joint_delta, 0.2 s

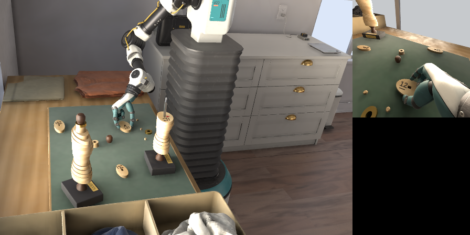R joints -23 36 99 -12 -52 120, 358 -494 26, 50 9 -86, 16 -99 -1, 27, tips 15 16 124, 16 73 125, 7 43 68, -10 40 61, -21 40 55. Torso joints 382. Base. Camera 1699 -773 822, -82 31 -47, 30 95 11

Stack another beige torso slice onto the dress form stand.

R500500500499500500485t502527494i503475493m500500498r500500498l500500498 B500500500
